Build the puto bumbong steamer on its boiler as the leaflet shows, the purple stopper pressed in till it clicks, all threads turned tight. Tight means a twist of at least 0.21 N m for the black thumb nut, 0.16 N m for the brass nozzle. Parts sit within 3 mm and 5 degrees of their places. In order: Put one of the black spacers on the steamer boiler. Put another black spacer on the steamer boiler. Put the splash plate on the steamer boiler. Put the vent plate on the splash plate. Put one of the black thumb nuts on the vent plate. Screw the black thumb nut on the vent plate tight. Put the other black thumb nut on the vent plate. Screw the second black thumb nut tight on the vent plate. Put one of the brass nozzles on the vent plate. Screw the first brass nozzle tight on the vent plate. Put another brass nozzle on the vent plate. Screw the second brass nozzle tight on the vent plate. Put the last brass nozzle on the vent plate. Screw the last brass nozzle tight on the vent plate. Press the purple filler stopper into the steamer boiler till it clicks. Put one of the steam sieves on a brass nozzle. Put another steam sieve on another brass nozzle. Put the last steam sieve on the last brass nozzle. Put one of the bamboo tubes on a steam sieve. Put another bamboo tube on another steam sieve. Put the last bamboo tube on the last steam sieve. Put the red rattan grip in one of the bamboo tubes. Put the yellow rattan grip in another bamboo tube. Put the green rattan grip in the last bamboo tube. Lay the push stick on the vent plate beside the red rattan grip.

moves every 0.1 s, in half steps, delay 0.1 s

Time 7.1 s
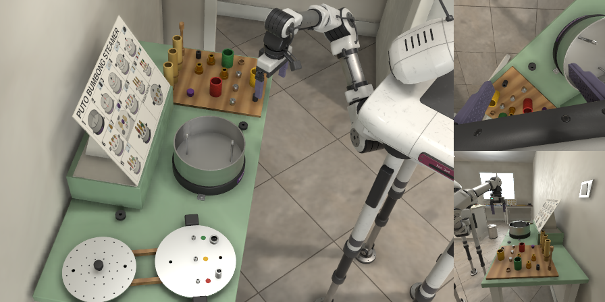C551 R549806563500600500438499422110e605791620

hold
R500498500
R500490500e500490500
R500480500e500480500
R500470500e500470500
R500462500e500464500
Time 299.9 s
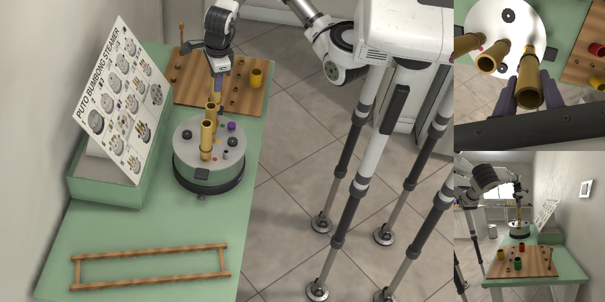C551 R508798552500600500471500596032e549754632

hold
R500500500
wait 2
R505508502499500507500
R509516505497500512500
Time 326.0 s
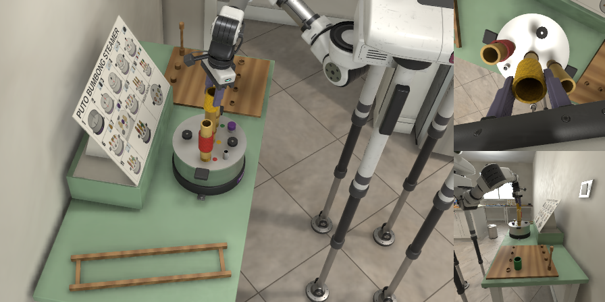C551 R505796536491599495455501589042e541751623

R497508499508500485500
R498506501507500490500
hold
hold
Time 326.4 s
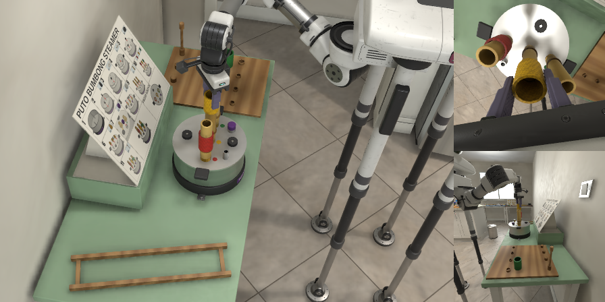C551 R505797536499600500455500589042e538751620

hold
R500520500
R500544500499500498500
R500558500
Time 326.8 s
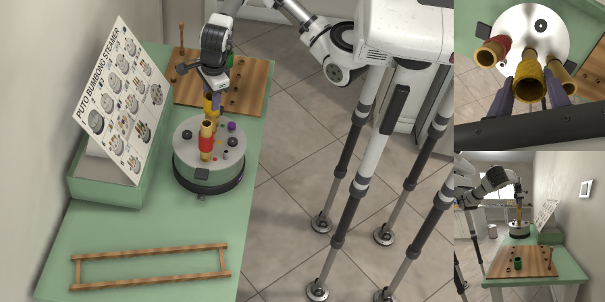C551 R505801536500600500455500589042e537753621

R498562501
R500564500
R500560500
R500546500
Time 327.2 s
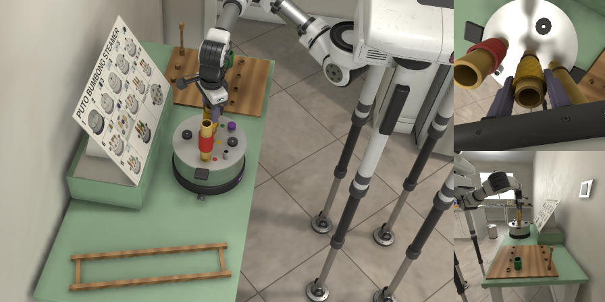C551 R505815536500600499455501589042e536758622

R500530500500500500519
R502514499
R500504500
hold
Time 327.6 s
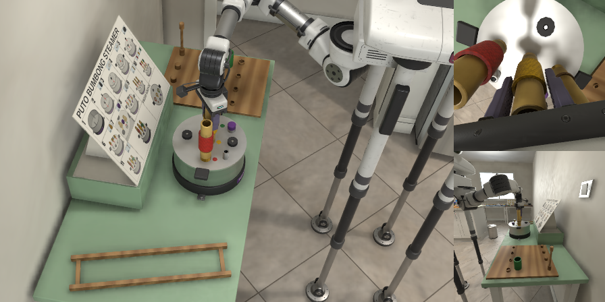C551 R505819536500600499455501589060e535760622

hold
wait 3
R500476500
R500452500
R500434500
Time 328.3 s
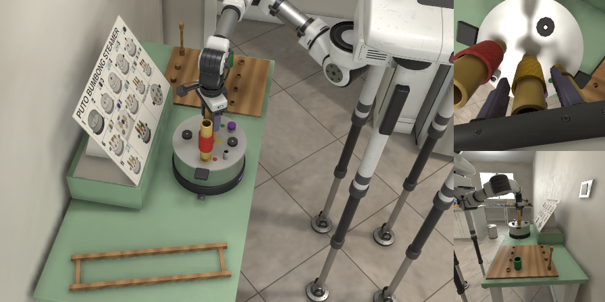C551 R504815536500600499455500589061e536758622

R500426500
R500426504
R501436513
R504460536e523494520
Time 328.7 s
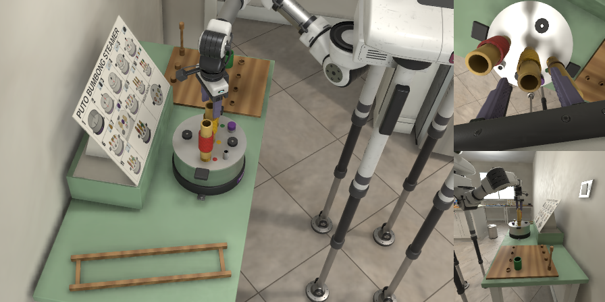C551 R505800537500600499455501589061e539751621

R506482561e535510541
R510494583e549518559
R513500598
R513504604
